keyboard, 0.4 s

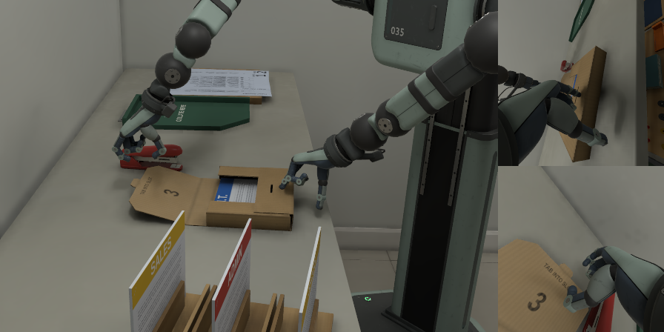R -207 498 1218, 17 99 0, -98 17 6, 29, tips 13 10 91, 13 68 91, 5 37 63, -8 34 55. L 116 541 1168, -29 95 -9, 75 17 -64, 57, tips 13 10 103, 13 -83 105, 5 -37 63, -8 -33 55. Base. Camera 579, 1 38 92, 100 -3 0

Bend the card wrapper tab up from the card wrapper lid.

R> a4 f4 s4 l2 L> x15
